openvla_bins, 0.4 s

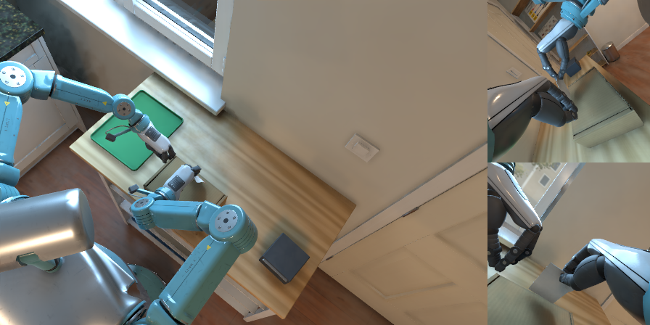R -165 34 1213, 20 -9 98, 66 -72 -20, 0, tips 16 40 123, 20 50 125, 4 51 125. L -260 -13 1265, 6 51 86, -88 -38 28, 0, tips 15 -41 124, 21 -51 126, 4 -49 125. Base. Camera 1318, 13 -41 -90

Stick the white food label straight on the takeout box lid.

123 136 135 130 124 117 0 128 128 128 128 128 128 128 128 128 128 128 128 128 128 128 0 128 128 128 128 128 128 128 128 128 128 128 128
